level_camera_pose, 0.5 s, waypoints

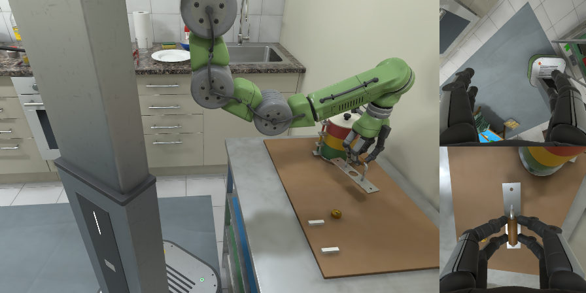R 426 491 694, -2 100 5, 95 1 31, 13, tips 18 -15 145, 18 14 146, -18 14 145, -18 -14 145. L -450 433 1236, 0 100 0, 83 0 -55, 126, tips 18 74 147, 18 -74 147, -18 -74 147, -18 74 147. Base. Camera 629, 2 56 83, 100 -3 0
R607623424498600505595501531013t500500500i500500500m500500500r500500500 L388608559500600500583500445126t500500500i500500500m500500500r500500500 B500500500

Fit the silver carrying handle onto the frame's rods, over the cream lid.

R607597444496600502561501579000t500512495i500482492m500483492r500517493 L387608559500600500583500445126
